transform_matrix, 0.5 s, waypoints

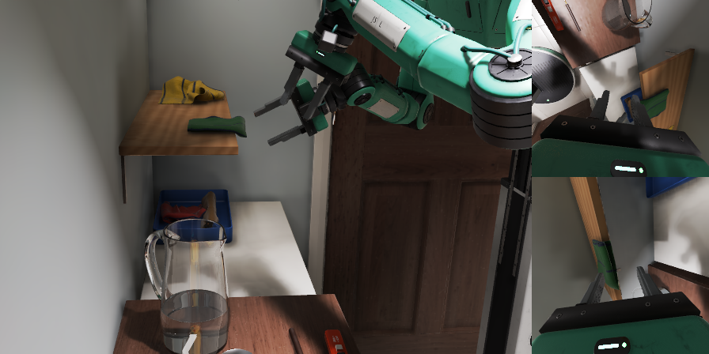R 508 -46 351, 89 0 -45, -45 -1 -89, 60. L 473 143 433, 37 -21 -90, 81 -41 43, 40. Base. Camera 639 1175 618, -10 -95 -30, -99 10 2
right matrix: 0.000 -0.449 0.894 0.508 -1.000 -0.009 -0.005 -0.046 0.010 -0.894 -0.449 0.351; gripper: 0.060
left matrix: 0.461 0.806 0.372 0.473 0.887 -0.412 -0.208 0.143 -0.014 0.425 -0.905 0.433; gripper: 0.040
base: 0.000 0.000 0.000

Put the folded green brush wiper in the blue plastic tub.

right matrix: -0.001 -0.400 0.917 0.548 -1.000 -0.005 -0.003 -0.047 0.006 -0.917 -0.400 0.346; gripper: 0.056
left matrix: 0.461 0.806 0.371 0.473 0.887 -0.412 -0.208 0.143 -0.015 0.425 -0.905 0.433
